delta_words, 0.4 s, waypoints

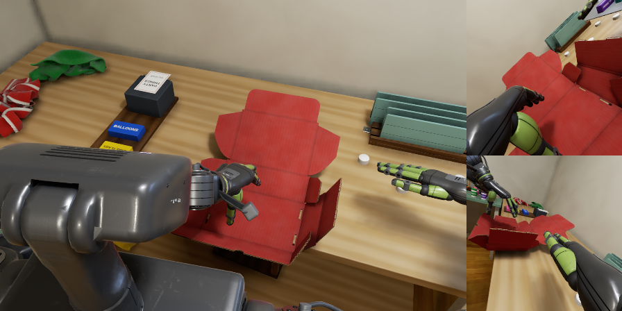R 369 697 525, -46 89 2, -58 -31 76, 31, tips 55 104 75, 27 145 95, 4 154 102, -17 142 102, -40 123 86. L 10 707 562, 11 98 16, -53 20 -83, 96, tips 15 12 123, 21 -104 125, 4 -106 125, -13 -107 122, -27 -101 104. Base. Camera 1618, -1 71 71, 100 2 0

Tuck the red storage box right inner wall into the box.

R up 10 away 60 tipnear 15 cw 20 tipleft 20 open 1t500500500i500500500m500499500r500503496l500500500 L right 40 up 10 near 50 tipaway 8 cw 6 tipright 6t500500500i500498500m500500500r500500500l499497498 B500500500
